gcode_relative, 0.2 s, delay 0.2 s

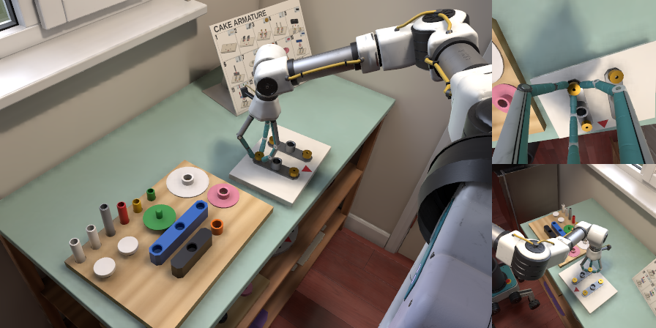R 520 -481 50, 0 0 -100, -67 -74 0, 26, tips 0 -20 198, 16 10 199, -17 9 199. Base. Camera 86 277 830, 39 -62 -69, -81 -58 7

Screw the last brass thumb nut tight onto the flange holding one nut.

G91 G1 X0.0 Y0.0 Z0.0 A-0.1 B0.0 C22.9 S28.7
M100 (index) 1.4 0.3 0.1
M100 (middle) -1.3 1.1 0.1
